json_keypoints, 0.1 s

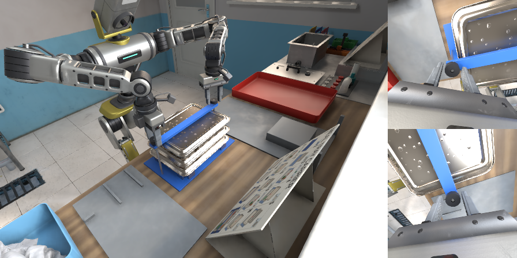R 457 -172 989, 0 0 -100, 100 -9 0, 44. L 450 159 990, 0 0 -100, -42 -91 0, 44. Base. Camera 962 -453 1448, -58 54 -61, 72 69 -7
{"right": {"points": [457.5, -172.7, 1108.9, 425.5, -169.7, 988.9, 489.0, -175.3, 988.8]}, "left": {"points": [449.9, 158.7, 1109.6, 436.7, 129.7, 989.6, 463.2, 187.5, 989.6]}, "base": [0.0, 0.0, 0.000]}

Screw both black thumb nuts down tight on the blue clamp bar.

{"right": {"points": [458.3, -173.2, 1108.9, 428.2, -184.5, 989.0, 487.8, -161.7, 988.8]}, "left": {"points": [450.1, 158.5, 1109.6, 451.7, 126.7, 989.7, 448.6, 190.1, 989.6]}, "base": [-0.1, 0.0, 0.000]}
